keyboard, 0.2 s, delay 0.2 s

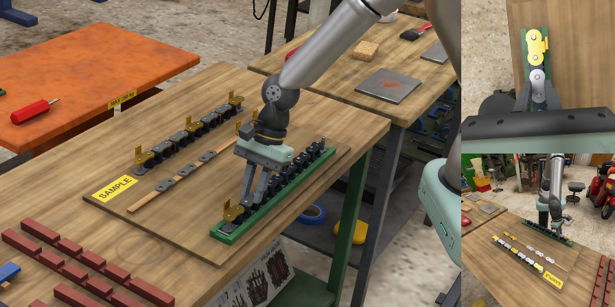R 109 820 1196, -18 95 -26, -83 0 56, 20. Camera 887, 4 52 85, 100 -8 0

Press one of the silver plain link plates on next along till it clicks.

> r2 x20
